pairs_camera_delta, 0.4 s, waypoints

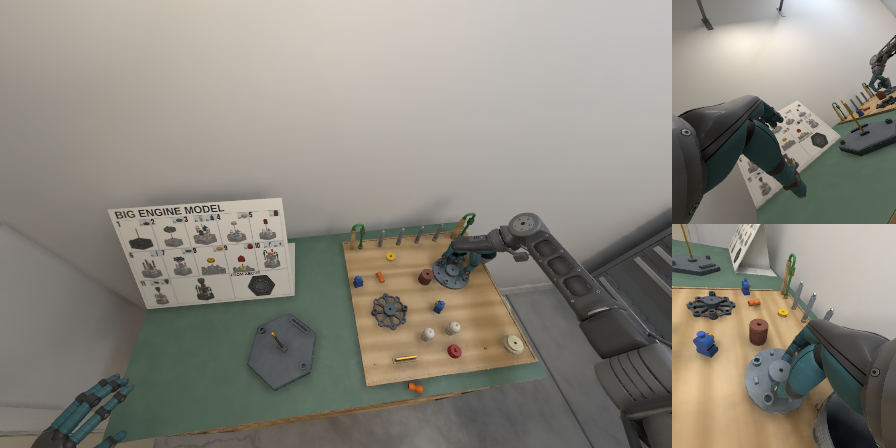R 358 137 770, -18 81 56, -84 -42 33, 22, tips 15 20 124, 15 72 125, 6 44 74, -10 40 66. L -390 344 456, 34 -13 93, -27 93 23, 96, tips 15 12 123, 21 -106 124, 4 -106 125, -13 -107 122. Base. Camera 721, 0 -62 -78

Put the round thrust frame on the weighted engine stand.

R: position x=+0 y=-3 z=-4 rotation rx=-0.2 ry=+0.4 rz=+0.3 grip=-18 thumb thumb_x=+2 thumb_y=+21 thumb_z=-5 index index_x=+3 index_y=-21 index_z=-5 middle middle_x=+0 middle_y=+0 middle_z=-3 ring ring_x=+0 ring_y=+0 ring_z=-3 | L: position x=+0 y=+0 z=+0
